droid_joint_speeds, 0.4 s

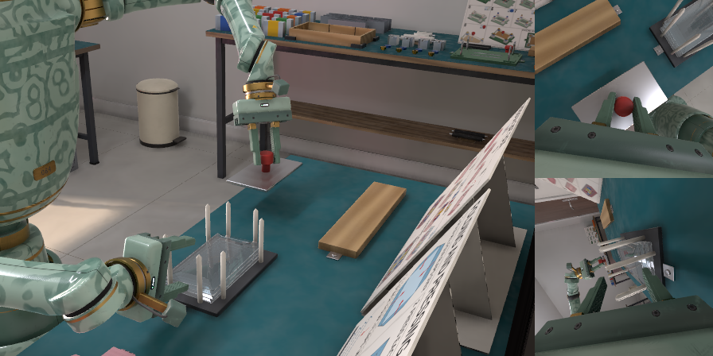R joints 41 30 -28 69 136 -88 31, 547 -147 72, 8 95 -31, -2 -30 -95, 63. L joints 110 54 -122 107 104 -50 13, 522 232 104, 26 -31 -91, -77 -64 0, 29. Torso joints 302. Base. Camera 983 -849 583, -36 84 -41, 92 40 2

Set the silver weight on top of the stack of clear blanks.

[0.04, 0.25, 0.05, 0.18, 0.22, -0.14, 0.21, 0.82, 0.14, -0.45, 0.11, 0.01, 0.03, -0.13, 0.54, 0.83, 0.000, 0.000, 0.000, 0.000]
